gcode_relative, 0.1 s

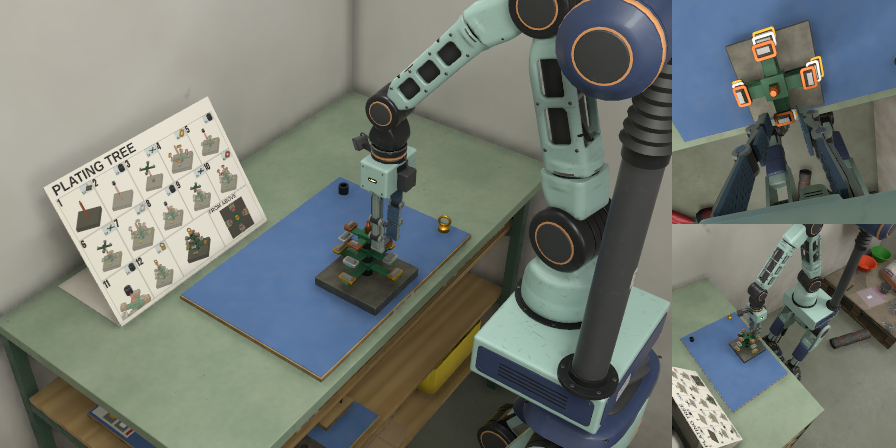R 384 -1 150, 0 0 -100, -1 -100 0, 36. Base. Camera -315 1052 1156, 48 -62 -61, -79 -61 0

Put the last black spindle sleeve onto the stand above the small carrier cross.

G91 G1 X-0.8 Y-0.6 Z11.0
